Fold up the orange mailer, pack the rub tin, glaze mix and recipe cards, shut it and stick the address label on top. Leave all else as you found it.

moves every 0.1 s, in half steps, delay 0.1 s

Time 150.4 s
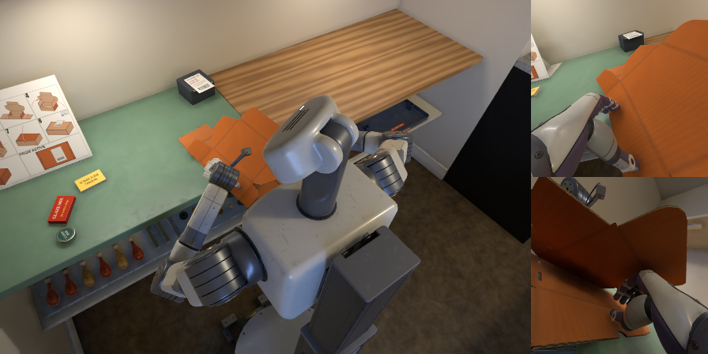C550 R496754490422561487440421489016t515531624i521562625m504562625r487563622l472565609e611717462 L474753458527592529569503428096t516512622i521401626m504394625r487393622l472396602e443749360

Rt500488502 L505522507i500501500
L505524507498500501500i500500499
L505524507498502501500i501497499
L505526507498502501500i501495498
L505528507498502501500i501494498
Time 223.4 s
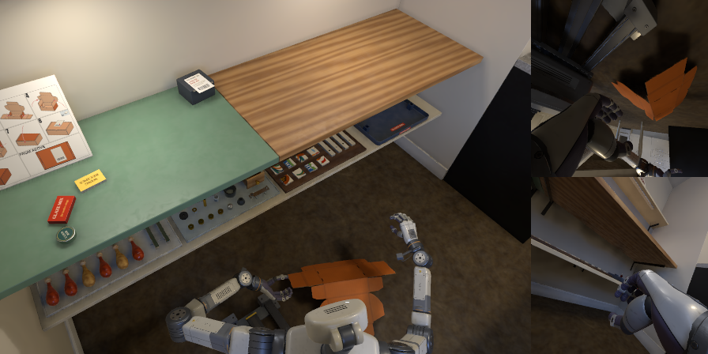C550 R661874490469559575496421561030t515524624i521569625m504569625r487570622l472571609e666891364 L536906427593499536477419555050t515486624i521421625m504420625r488420622l473418609e431862366

R500512500e501516502 L500512500e498516501
hold
hold
hold
hold
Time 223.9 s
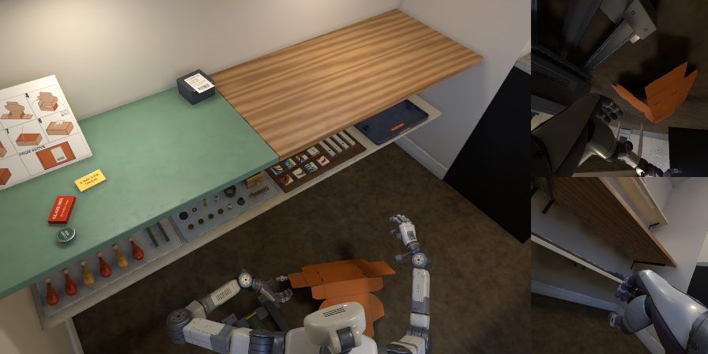C550 R661876490469559575496421561030t515524624i521569625m504569625r487570622l472571609e666895365 L536909427593499536477419555050t515486624i521421625m504420625r488420622l473418609e431866366

hold
L501532512
L502564525
L504584531
L504590531
L506580523
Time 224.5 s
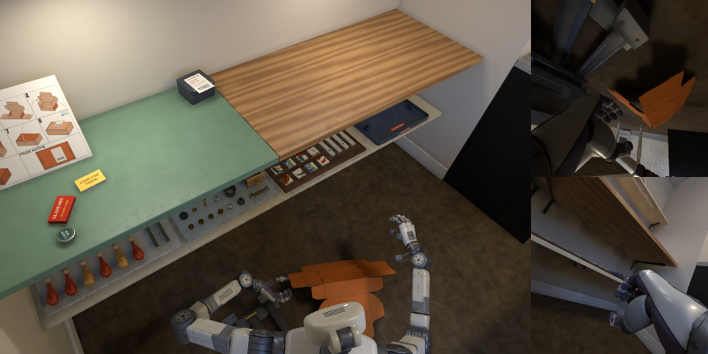C550 R661877490469559575496421561030t515524624i521569625m504569625r487570622l472571609e666895365 L536920432593498536477419555050t515486624i521421625m504420625r488420622l473418609e435873368

L506564513
L503554508
L502548503
L503530501
hold
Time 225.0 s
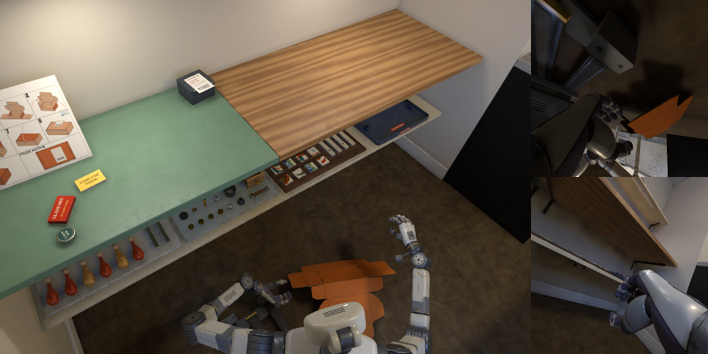C550 R661877490469559575496421561030t515524624i521569625m504569625r487570622l472571609e666895365 L537938435593498536477419555050t515486624i521421625m504420625r488420622l473418609e443884370

hold
hold
L508504509t500495500i500505500m500504500r500505500l500505500
L520510518
L525514522t500495500i500505500m500504500r500505500l500505500
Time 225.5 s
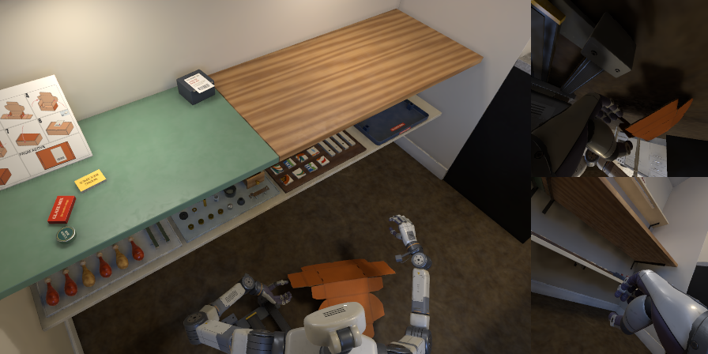C550 R661877490469559575496421561030t515524624i521569625m504569625r487570622l472571609e666895365 L539940436593499536477419555046t515484624i521423625m504422625r488422622l473421609e444885371

L525514522t500496500i500504500m500504500r500505500l500505500
L525512522t500496500i500504500m500504500r500505500l500505500
L524512520i500504500m500504500r500505500l500505500
L524512520t500496500i500504500m500504500r500505500l500505500
L522512519t500496500i500504500m500504500r500505500l500505500
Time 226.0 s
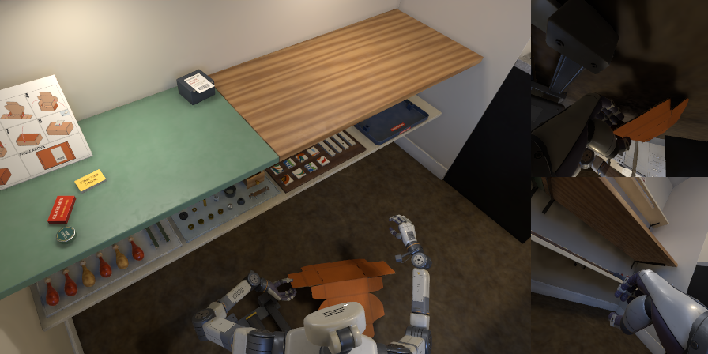C550 R661877490469559575496421561030t515524624i521569625m504569625r487570622l472571609e666895365 L545943442593498536477419555034t515478624i521430625m504429625r488430622l472429609e451889376

L515508511t500496500i500504500m500504500r500505500l500505500
Lt500496500i500504500m500504500r500505500l500505500
Lt500496500i500504500m500504500r500505500l500505500
Lt500496500i500504500m500504500r500505500l500505500
Lt500496500i500504500m500504500r500505500l500505500
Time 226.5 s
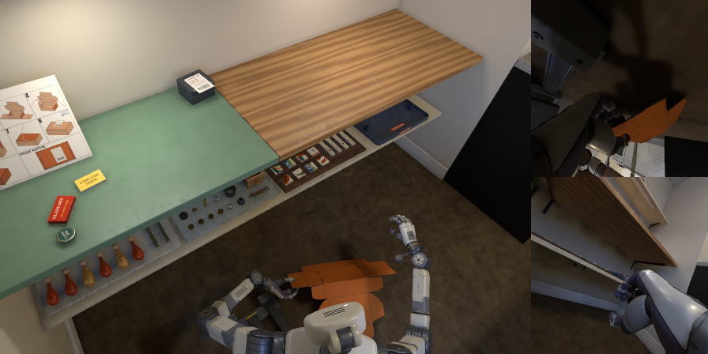C550 R661877490469559575496421561030t515524624i521569625m504569625r487570622l472571609e666895365 L548944444593499536477419555021t515472624i521436625m504435625r488438622l472437609e454891378

Lt500496500i500505500m500504500r500505500l500505500
Lt500496500i500505500m500504500r500506500l500505500
Lt499496500i500505500m500504500r500506500l500505500
Lt499495500i500505500m500504500r500505500l500505500
Lt500495500i500505500m500504500
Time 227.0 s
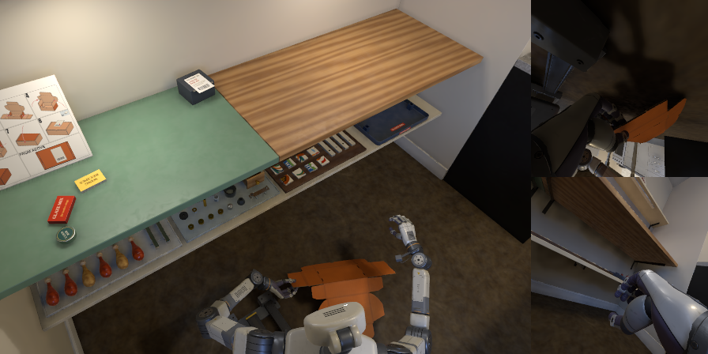C550 R661877490469559575496421561030t515524624i521569625m504569625r487570622l472571609e666895365 L548944444593499536477419555008t515466624i521443625m504441625r488447622l472445609e454891378

Lt500495500i500505500m500504500
Lt501500500i500504500m500504501
Lt500501500i500501500m500504501
Lt500496499i500502499m500499500r500502499l500503500
Lt502479493i499510496m500503497r500503498
